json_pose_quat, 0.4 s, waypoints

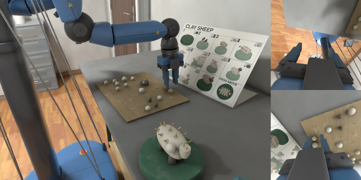R 480 -262 82, 8 -1 -100, -100 5 -8, 31. L 177 216 201, -7 0 -100, 0 -100 0, 94. Base. Camera 59 -916 454, 32 82 -47, 92 -38 -4
{"right": {"position": [0.480, -0.262, 0.082], "rotation": [0.028, -0.690, 0.723, -0.030], "gripper": 0.031}, "left": {"position": [0.177, 0.216, 0.201], "rotation": [0.002, -0.999, -0.001, 0.035], "gripper": 0.094}, "base": [0.000, 0.000, 0.000]}

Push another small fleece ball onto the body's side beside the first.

{"right": {"position": [0.501, -0.230, 0.057], "rotation": [-0.002, -0.681, 0.732, -0.003]}}
